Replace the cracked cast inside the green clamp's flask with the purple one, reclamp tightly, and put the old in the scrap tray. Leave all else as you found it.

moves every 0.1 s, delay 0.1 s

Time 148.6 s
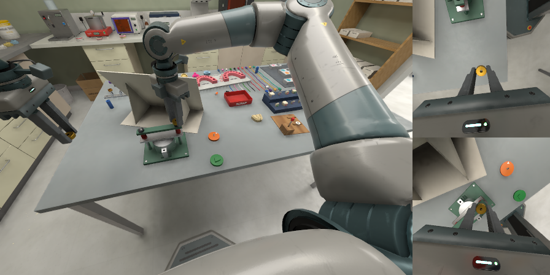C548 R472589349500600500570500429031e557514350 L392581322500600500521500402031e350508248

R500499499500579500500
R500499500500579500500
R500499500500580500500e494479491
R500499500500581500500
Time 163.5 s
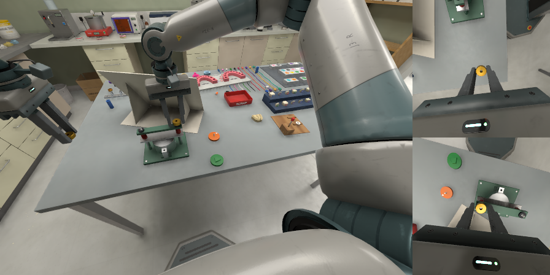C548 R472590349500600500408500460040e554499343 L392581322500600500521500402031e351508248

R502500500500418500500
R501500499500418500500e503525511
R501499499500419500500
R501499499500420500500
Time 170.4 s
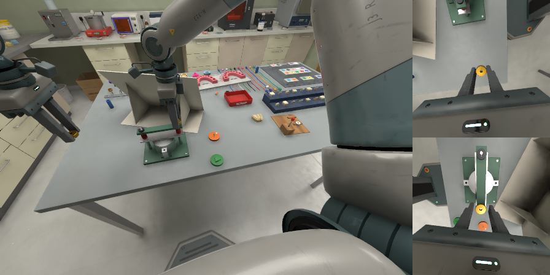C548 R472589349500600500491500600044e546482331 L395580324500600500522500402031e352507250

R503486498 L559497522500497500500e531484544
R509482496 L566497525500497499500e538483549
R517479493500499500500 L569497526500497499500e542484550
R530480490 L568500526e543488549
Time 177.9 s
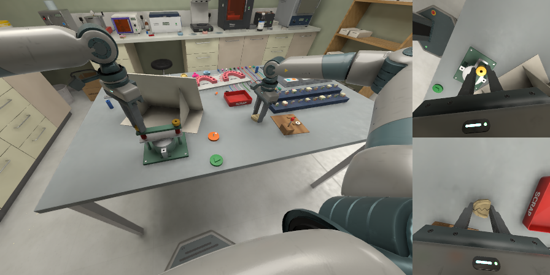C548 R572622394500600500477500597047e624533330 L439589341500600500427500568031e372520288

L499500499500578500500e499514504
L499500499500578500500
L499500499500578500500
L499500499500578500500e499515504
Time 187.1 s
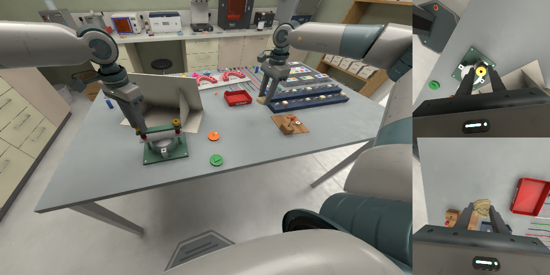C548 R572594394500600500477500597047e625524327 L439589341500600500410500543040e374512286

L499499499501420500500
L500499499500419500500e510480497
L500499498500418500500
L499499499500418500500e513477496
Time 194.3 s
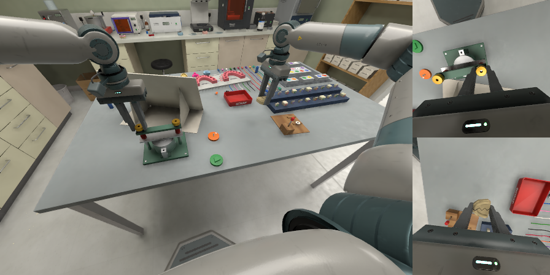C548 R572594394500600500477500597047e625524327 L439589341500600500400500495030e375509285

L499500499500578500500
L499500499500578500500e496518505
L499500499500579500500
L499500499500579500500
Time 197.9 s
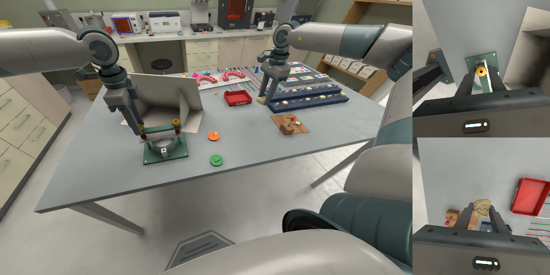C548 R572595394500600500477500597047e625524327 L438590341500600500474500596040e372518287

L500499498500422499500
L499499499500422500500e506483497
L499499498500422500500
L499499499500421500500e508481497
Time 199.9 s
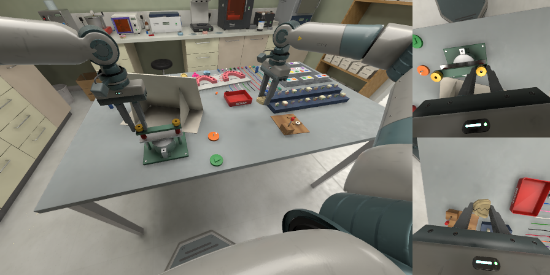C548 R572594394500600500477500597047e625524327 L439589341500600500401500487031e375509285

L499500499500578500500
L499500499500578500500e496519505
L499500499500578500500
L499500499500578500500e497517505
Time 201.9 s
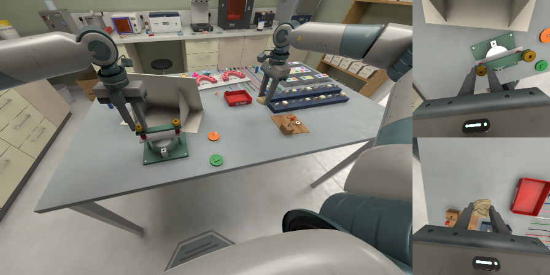C548 R572594394500600500477500597047e625524327 L438590341500600500600500505031e370528289

L499500499500534500500
L499500498500537500500
L499500498500538500500
L499500499500539500500
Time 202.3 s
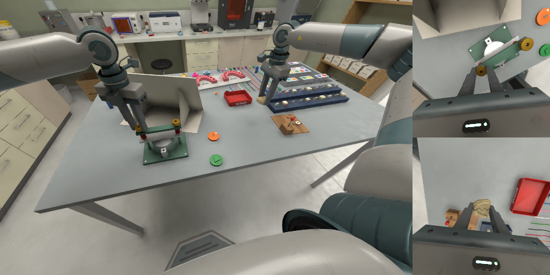C548 R572594394500600500477500597047e625524327 L438590341500600500597500476031e370529290

L499500499500540500500e501504502
L499499499501539500500
L499499499501528500500
L499499499501517500500
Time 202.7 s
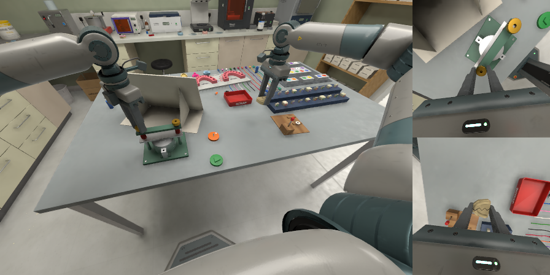C548 R572594394500600500477500597047e625524327 L438590341500600500579500439032e370531290

L499499499500507500500
hold
hold
hold
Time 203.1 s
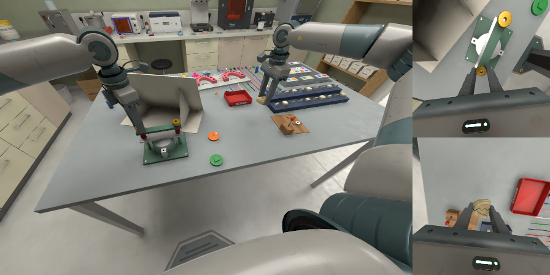C548 R572594394500600500477500597047e625524327 L438590341500600500569500428031e370531290

R499493499 L499498499500500500513
R499488500e496493501 L499497499
R497483504501495500500 L499496499
R495482509501489500500 L500495498
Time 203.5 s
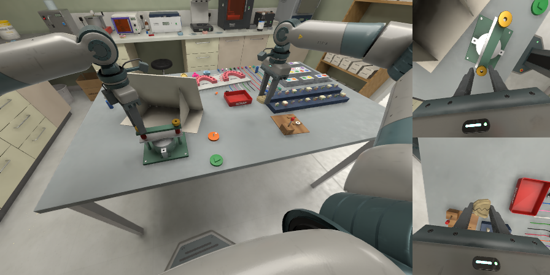C548 R572593394500600500477500597047e625524327 L438589341500600500569500428044e371531290

R490485518500479500500 L500491498
R486490528500470500500 L500484498
R481500538500459499500 L499474499
R477509546501450500500 L499464499
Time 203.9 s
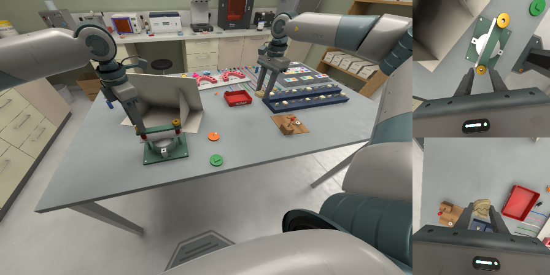C548 R569589401500600499455500589047e620521330 L439586341500600500569500428044e371530290

R474516551501445500500 L499456499
R473520554501442500500 L500453498
R474521554502442500500e435519536 L500459498e507477499
R474521553502443500500 L499468498
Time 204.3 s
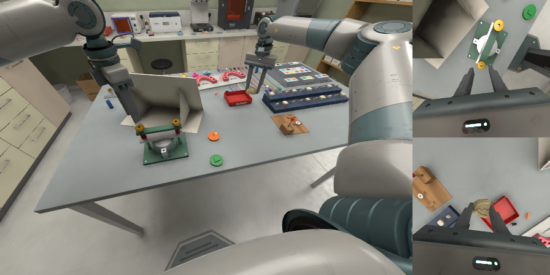C548 R562594417500600499413501549047e605524341 L439573341500600500569500428044e372524289

R477519548502448500500 L499480498
R479517541502455500500
R484513532501465500500
R488509522501474500500 L500498498
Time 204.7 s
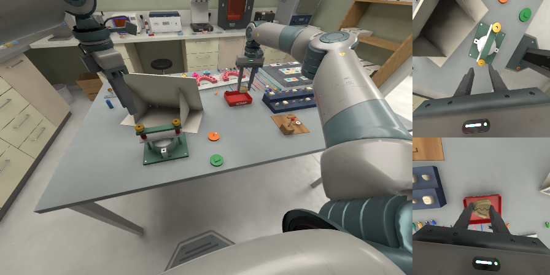C548 R555600432500600499400500495047e585531350 L439567341500600500569500428044e374519288

R493505512501484500500
hold
R499500500
hold
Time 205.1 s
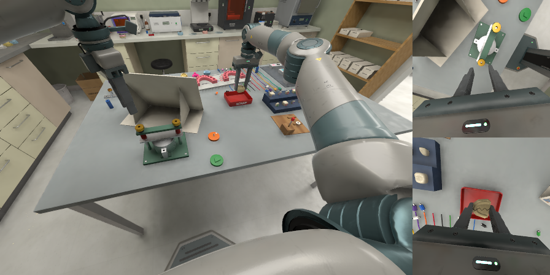C548 R553602437500600500403500477047e574535353 L439567340500600500569500428044e374518288

hold
hold
hold
hold
hold
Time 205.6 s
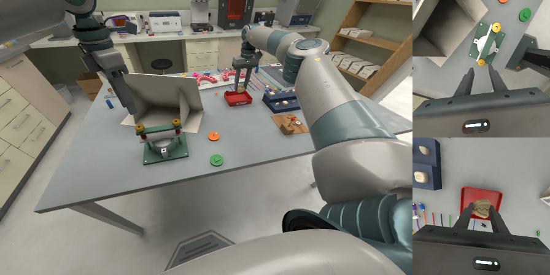C548 R552602437500600500403500477047e573535354 L439567340500600500569500428044e374518288

hold
R500498497
R501498497
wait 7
R499503497
R499508497
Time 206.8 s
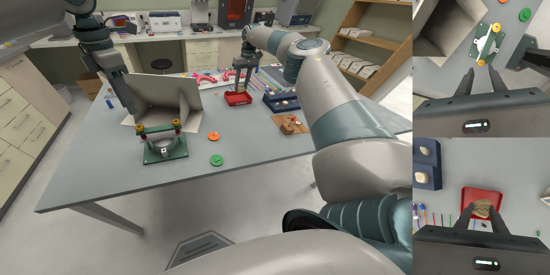C548 R553602437500600500403500477047e573535353 L439567340500600500569500428044e374518288

R500518498
R500526498
R500532498
R500535497
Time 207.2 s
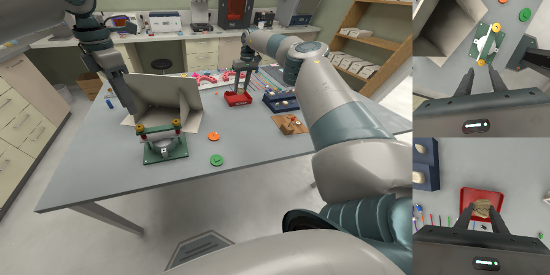C548 R553607437500600500403500477047e574538354 L439567340500600500569500428044e374518289

R500532498
R500527498
R499519498
R499511497
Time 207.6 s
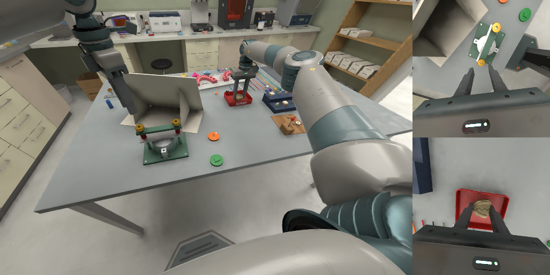C548 R553618437500600500403500477047e575543354 L439567340500600500569500428044e374518288

R499505497
R500501498
hold
hold
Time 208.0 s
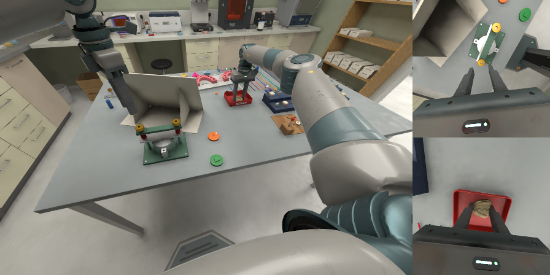C548 R553621437500600500403500477047e575545354 L439567340500600500569500428044e374518288

hold
R500498498500499500515
R500497498
R500496498
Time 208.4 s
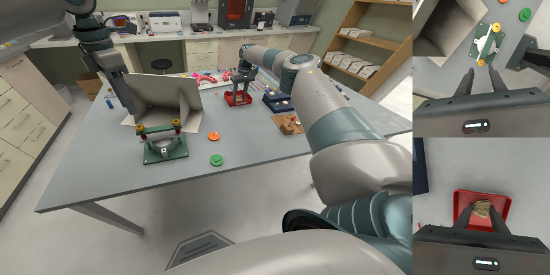C548 R553621437500600500403500477062e574545354 L439567341500600500569500428044e374518289

R499494497
R499490497
R500485497
R500476498
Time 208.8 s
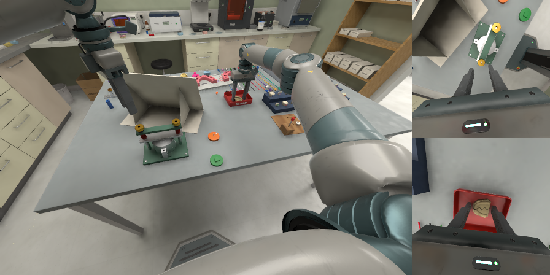C548 R553620437500600500403500476062e575544354 L439567340500600500569500428044e374518288

R500467498
R499455497
R499445497
R499439497
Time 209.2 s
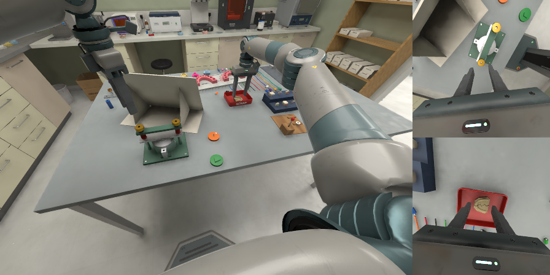C548 R553611437500600500403500476062e574540354 L439567340500600500569500428044e374518288

R500438497
R499443497
R499451497
R499462497
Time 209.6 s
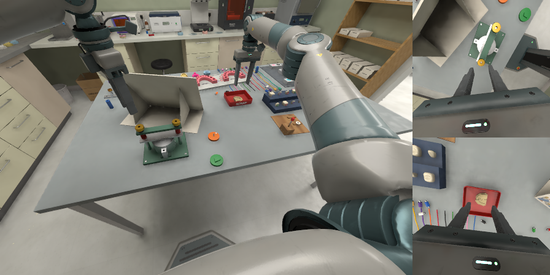C548 R553592437499600500403499476062e571531353 L439567340500600500569500428044e374518289

R500473496
R500484496
hold
hold
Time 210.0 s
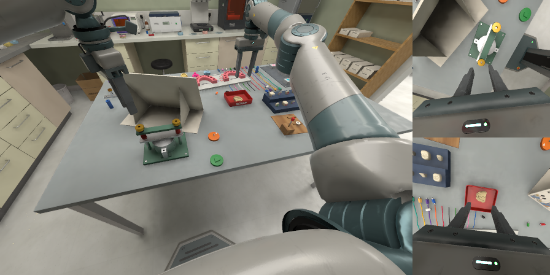C548 R553582437499600500403499476062e565527353 L439567341500600500569500428044e374518289

hold
R500499496
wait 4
R500500495
hold
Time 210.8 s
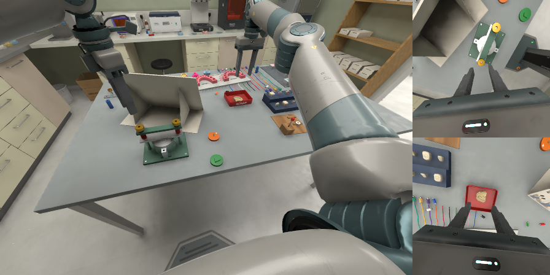C548 R553582437500600500403500476062e564527353 L439567340500600500569500428044e374518288

hold
hold
hold
hold
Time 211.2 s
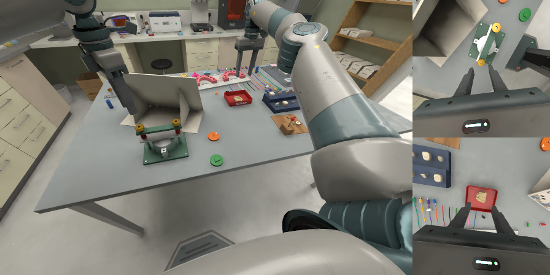C548 R553582437500600500403500476062e566527353 L439567340500600500569500428044e374518289

hold
hold
hold
hold
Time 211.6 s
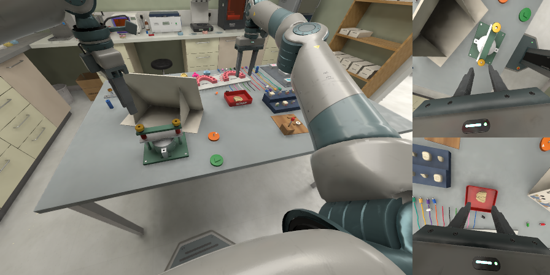C548 R553582437500600500403500476062e566527353 L439567340500600500569500428044e374518288

hold
hold
hold
hold
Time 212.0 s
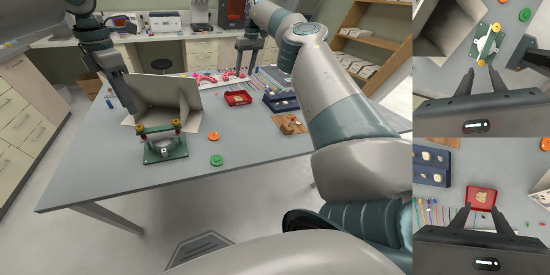C548 R553582437500600500403500476062e566527353 L439567340500600500569500428044e374518288

done
